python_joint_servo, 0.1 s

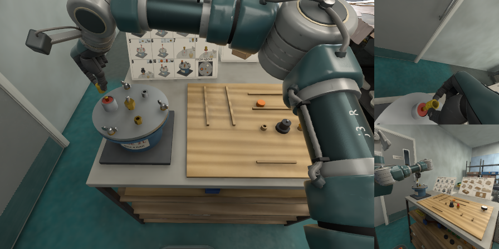R joints 105 4 -89 86 86 -62 34, 501 236 243, -1 -1 -100, 60 80 -1, 7, tips 15 31 124, 16 61 125, 7 45 63, -10 43 55, -22 42 51. Torso joints 655. Base. Head 0 52. Camera 130 0 539, 62 0 -79, 0 -100 0
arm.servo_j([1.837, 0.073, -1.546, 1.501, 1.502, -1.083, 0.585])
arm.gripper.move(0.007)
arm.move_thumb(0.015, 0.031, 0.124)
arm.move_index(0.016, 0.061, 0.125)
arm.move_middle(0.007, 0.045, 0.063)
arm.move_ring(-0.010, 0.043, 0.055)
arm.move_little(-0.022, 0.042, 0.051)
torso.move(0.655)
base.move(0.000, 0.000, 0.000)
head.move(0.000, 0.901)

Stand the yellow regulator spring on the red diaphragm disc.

arm.servo_j([1.824, 0.077, -1.556, 1.514, 1.480, -1.069, 0.601])
arm.gripper.move(0.000)
arm.move_thumb(0.016, 0.039, 0.123)
arm.move_index(0.017, 0.053, 0.123)
arm.move_middle(0.007, 0.044, 0.064)
arm.move_ring(-0.010, 0.043, 0.056)
